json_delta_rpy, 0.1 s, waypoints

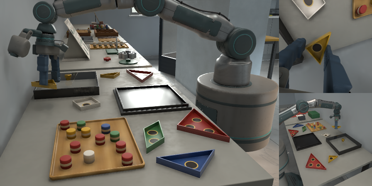R 794 -156 109, 14 15 -98, 67 71 20, 57. Base. Camera 849 841 394, -38 -86 -33, -91 41 0

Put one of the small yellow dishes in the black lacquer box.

{"arm": {"position": {"x": 0.1, "y": 2.8, "z": 0.6}, "rotation": {"roll": -0.2, "pitch": 0.0, "yaw": 0.3}, "grip": 0.59}, "base": {"forward": -0.1, "left": 14.1, "turn_left": 0.0}}
